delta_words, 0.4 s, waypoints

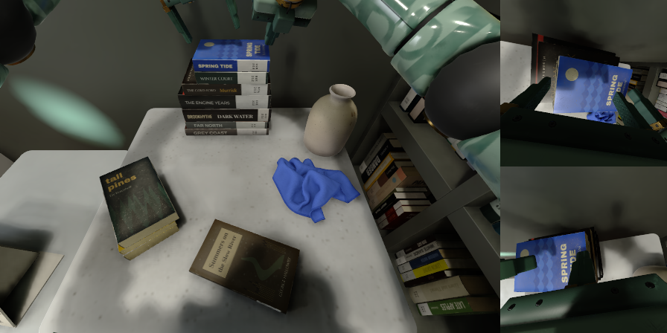R 46 186 526, -17 80 57, 99 14 9, 0. L -89 170 532, 29 93 22, 96 -28 -7, 110. Base. Head 9 52. Camera 1190, 0 78 62, 100 0 0

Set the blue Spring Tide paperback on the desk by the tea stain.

R down 8 away 1 open 1 L up 1 near 1 B500500500
